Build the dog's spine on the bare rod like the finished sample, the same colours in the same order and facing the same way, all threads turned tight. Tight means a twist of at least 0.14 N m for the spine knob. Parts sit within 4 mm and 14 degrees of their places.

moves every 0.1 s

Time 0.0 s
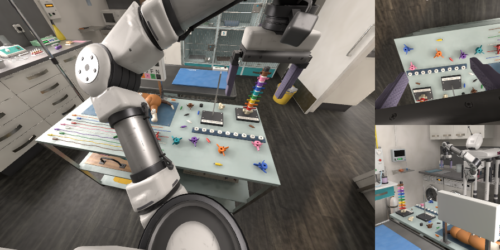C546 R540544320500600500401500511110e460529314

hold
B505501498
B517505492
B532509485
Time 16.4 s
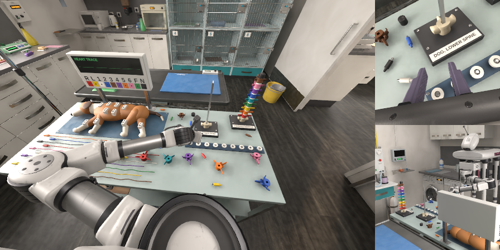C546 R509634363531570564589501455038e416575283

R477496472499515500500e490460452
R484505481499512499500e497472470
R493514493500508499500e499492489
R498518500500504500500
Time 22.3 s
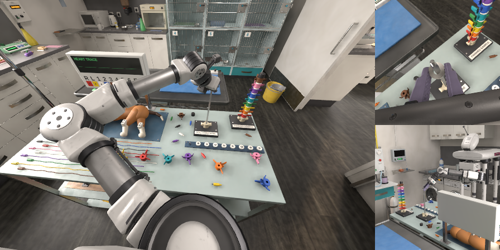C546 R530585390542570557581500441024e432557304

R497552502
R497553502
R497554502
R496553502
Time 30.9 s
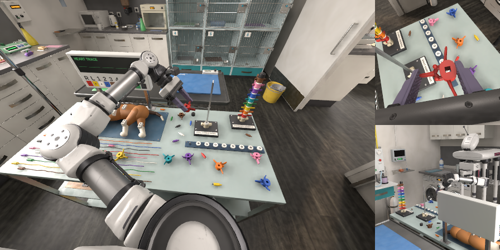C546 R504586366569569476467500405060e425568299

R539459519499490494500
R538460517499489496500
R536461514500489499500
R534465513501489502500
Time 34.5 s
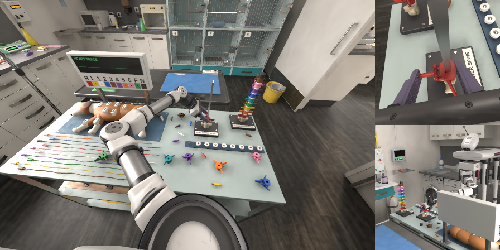C546 R532633393571570497495500400060e442584318

R500512501e501506500
R500508501e500504499
Re501501501
hold
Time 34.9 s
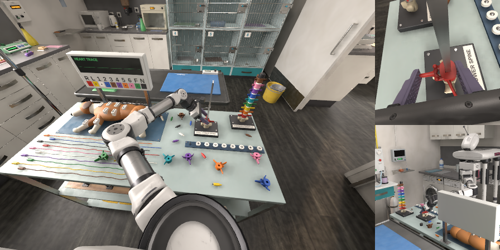C546 R532636393571570496495500400060e442586319

hold
hold
R500500500500500500500
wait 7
R500500500500500500518
hold
R500500501
hold
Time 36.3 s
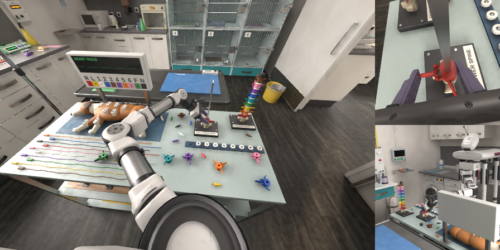C546 R532636393571570496495500400069e442586318

hold
hold
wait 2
R493494500
R485486500
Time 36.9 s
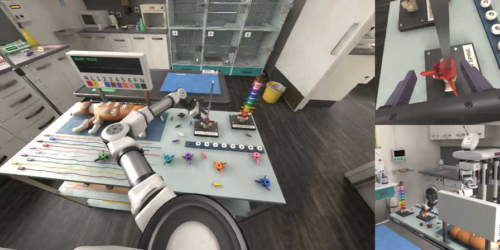C546 R530634393571570496495500400078e441586318

R477478498500499501500
R473475494500498500500
R474479487500495500500
R478487478500492500460
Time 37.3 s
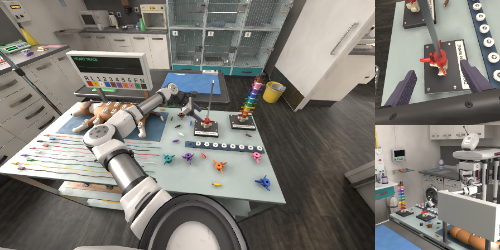C546 R519625390571571500500500400078e435581312

R484497468500489500500
R488504459500486500500
R490509453499485500500
R490510452499484500500e474480449
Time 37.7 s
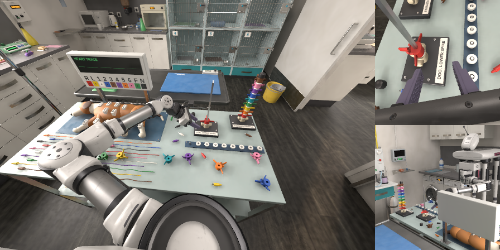C546 R514627372569571515521500402045e421577293

R492512454500485500500
R494514458500486500500
R499519469499489500500
R503524481499493500500
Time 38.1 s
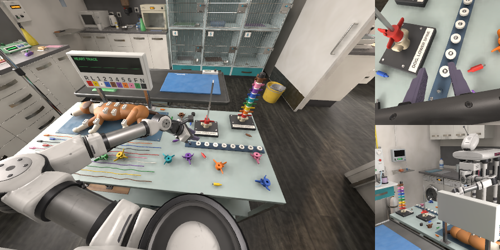C546 R512633357565571527539500408038e415567277

R507525492500496500500
R507521498
R505512500
hold
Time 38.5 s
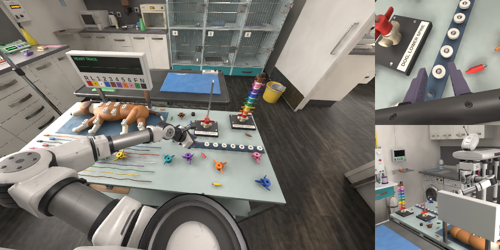C546 R515641356565570529541500409038e416567279

hold
hold
R502507502
R505514504
R506515504
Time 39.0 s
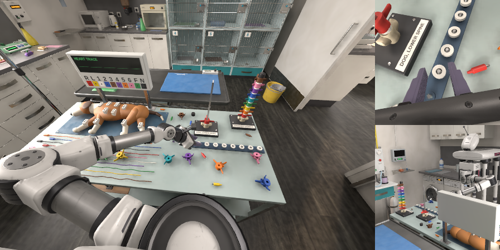C546 R515643357565571529541500409038e416568281

R505511503500500500462
R503506501
R501504500
hold
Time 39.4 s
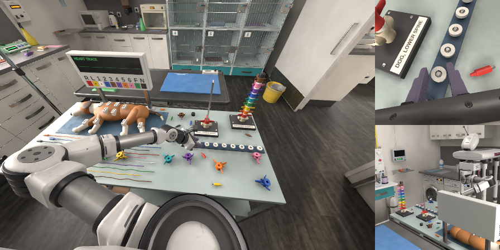C546 R517647357565571529541500409026e417569284

hold
hold
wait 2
R500490500
R500479501
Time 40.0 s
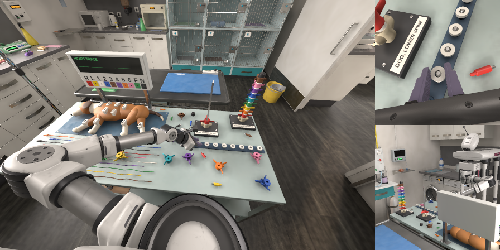C546 R517645357565570529541500409025e417568283

R499465502
R499456505
R497450509
R496448514
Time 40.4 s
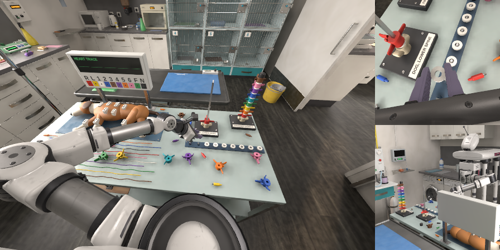C546 R516628359564571529541500409025e417562280

R495448518
R494450522
R493451524
R493451524
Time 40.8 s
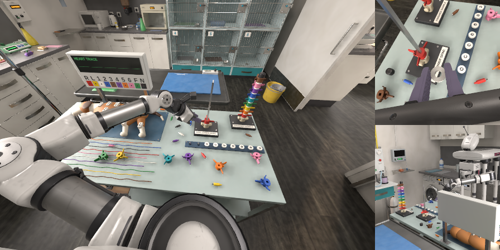C546 R513607368564571529541500409025e418557281

R493451524
R492451525
R492451525
R493452525
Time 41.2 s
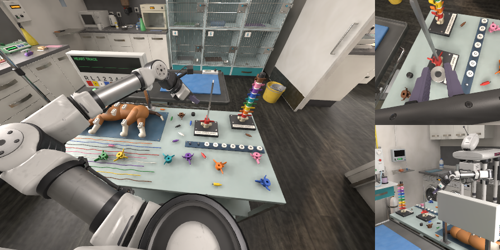C546 R510586378564571529541500409025e422552286

R497454526500500500500
R503457527
R512466525
R520477523
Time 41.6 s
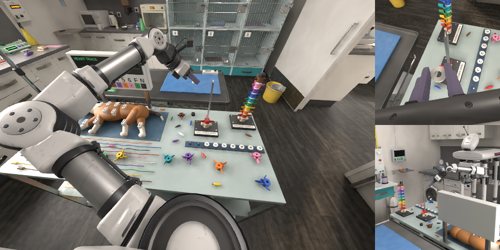C546 R511568389564571529541500409025e429546295

R523489518e516501524
R521497513e511505519
R512500507
R504500502
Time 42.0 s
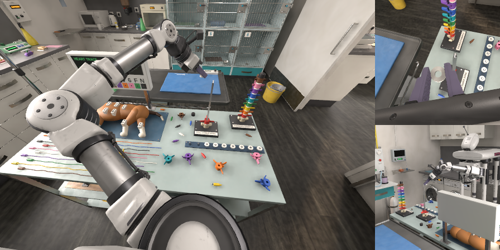C546 R520566395564571529541500409025e435547303

hold
hold
R516501493
R531502487
